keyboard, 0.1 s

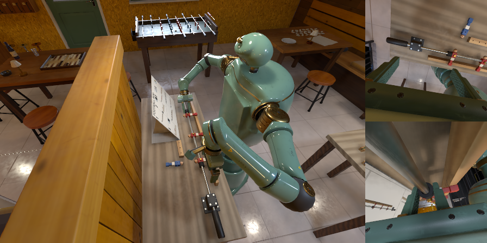R 23 869 902, 12 68 -72, 99 0 17, 29. L 96 592 309, 0 100 0, -17 0 99, 110. Base. Camera 926, -1 74 68, 100 1 0

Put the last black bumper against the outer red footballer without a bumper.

R> s1 x10
